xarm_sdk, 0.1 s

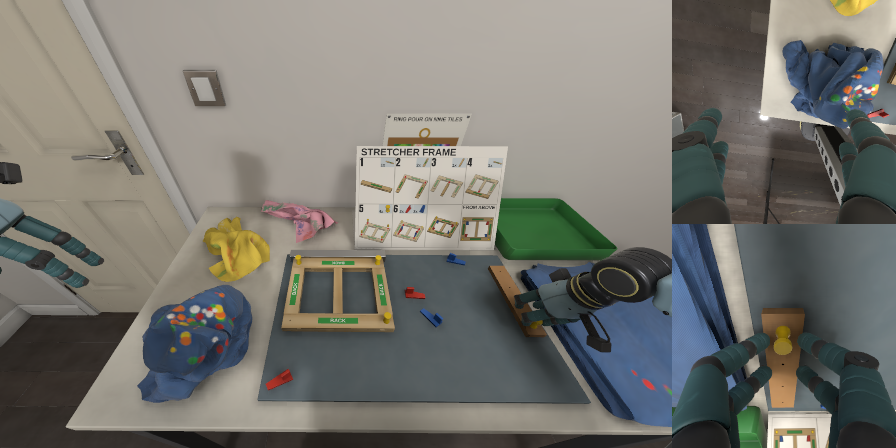R 348 -487 846, 24 -3 -97, 14 99 0, 25, tips 19 -20 131, 19 20 131, -19 20 131, -19 -20 131. L 399 371 1083, 0 0 -100, 0 -100 0, 112, tips 19 66 131, 19 -66 131, -19 -66 131, -19 66 131. Base. Camera 135 -12 1357, 74 -11 -66, -14 -99 0
right.set_servo_cartesian([347.9, -486.7, 845.7, 179.8, 14.2, 171.7])
right.set_gripper_position(187)
right.move_thumb(18.8, -20.4, 130.8)
right.move_index(18.6, 20.4, 130.9)
right.move_middle(-18.6, 20.2, 130.8)
right.move_ring(-18.6, -20.4, 130.8)
left.set_servo_cartesian([399.3, 371.3, 1082.6, -180.0, 0.1, 0.0])
left.set_gripper_position(850)
left.move_thumb(18.6, 66.1, 131.0)
left.move_index(18.6, -66.1, 131.0)
left.move_middle(-18.6, -66.1, 131.0)
left.move_ring(-18.6, 66.1, 131.0)
base.move(0.0, 0.0, 0.0)

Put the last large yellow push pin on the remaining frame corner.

right.set_servo_cartesian([348.1, -486.5, 843.2, 179.8, 14.2, 171.6])
right.set_gripper_position(186)
right.move_thumb(18.8, -21.0, 130.8)
right.move_index(18.6, 20.3, 130.9)
right.move_middle(-18.6, 20.1, 130.8)
right.move_ring(-18.6, -20.7, 130.9)
left.set_servo_cartesian([399.1, 371.3, 1082.6, -180.0, 0.2, 0.0])
